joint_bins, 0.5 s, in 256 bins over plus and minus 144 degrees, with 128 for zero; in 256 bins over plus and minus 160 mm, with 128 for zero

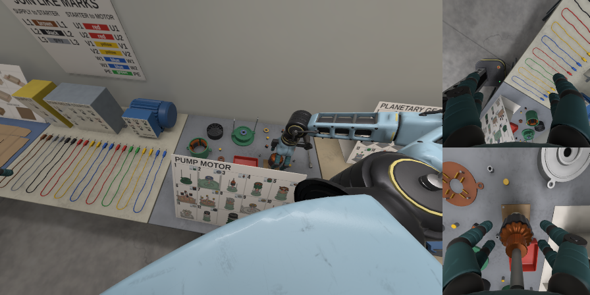R joints 90 97 -124 124 -111 62 67, 297 -393 99, -1 0 -100, -82 58 1, 75, tips 19 -45 131, 19 46 131, -19 46 131, -19 -46 131. L joints 136 82 -123 113 -80 100 29, 399 383 354, 0 0 -100, 100 0 0, 112, tips 19 66 131, 19 -66 131, -19 -66 131, -19 66 131. Torso joints 849. Base. Head -26 57. Camera 115 -31 686, 49 -23 -84, -43 -90 0

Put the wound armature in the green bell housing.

128 128 128 128 128 128 128 150 128 132 128 128 125 128 128 125 128 128 132 128 128 128 128 128 128 128 128 255 128 128 128 128 128 128 128 128 128 128 128 128 128 128 128 128 128 128
